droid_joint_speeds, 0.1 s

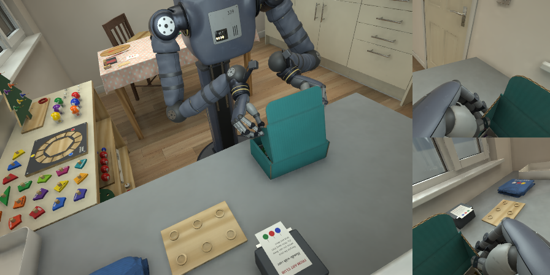R joints 13 12 -46 125 -35 -95 117, 502 -86 918, 70 34 -63, 44 -90 1, 0, tips 17 37 125, 23 54 127, 4 49 123, -12 50 120, -27 49 109. L joints 20 26 -50 128 -23 -94 127, 509 113 919, 68 -39 -62, -50 -87 -1, 0, tips 16 -40 124, 23 -57 127, 5 -53 125, -12 -46 120, -28 -49 109. Torso joints 686. Base. Camera 997 -373 1410, -74 17 -65, 36 92 -17

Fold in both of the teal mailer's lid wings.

[0.00, 0.00, 0.00, 0.00, 0.00, 0.00, 0.00, 1.00, -0.011, -0.005, 0.009, 0.000, 0.000, 0.000, 0.000, 0.000, 0.000, 0.000, 0.000, 0.000, 0.000, 0.000, 0.000, 0.00, 0.00, 0.00, 0.00, 0.00, 0.00, 0.00, 1.00, 0.000, 0.000, 0.000, 0.000, 0.000, 0.000, -0.002, -0.012, 0.003, 0.000, 0.000, 0.000, 0.000, 0.000, 0.000, 0.000, 0.000, 0.000, 0.00]
